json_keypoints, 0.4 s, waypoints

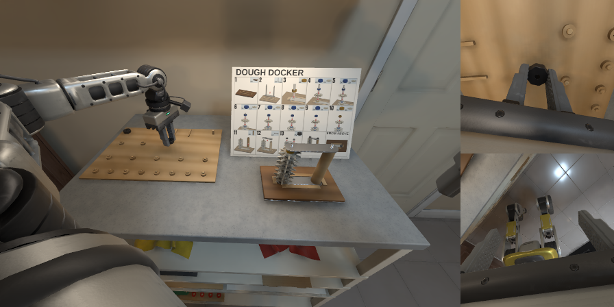R 319 -121 288, 0 0 -100, 0 -100 0, 110. L 394 512 58, 0 0 -100, -97 -26 0, 25. Base. Head 35 40. Camera 109 49 413, 63 44 -64, 57 -82 0
{"right": {"points": [318.6, -121.0, 408.5, 318.6, -56.1, 288.5, 318.6, -186.1, 288.5]}, "left": {"points": [393.7, 512.2, 177.6, 372.6, 506.4, 57.5, 416.1, 518.0, 57.7]}, "base": [0.0, 0.0, 0.000], "head": [0.612, 0.697]}

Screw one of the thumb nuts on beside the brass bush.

{"right": {"points": [318.9, -121.2, 408.4, 318.9, -56.2, 288.4, 318.9, -186.2, 288.4]}, "left": {"points": [424.3, 375.6, 226.1, 406.8, 370.2, 106.0, 442.0, 381.0, 106.1]}}
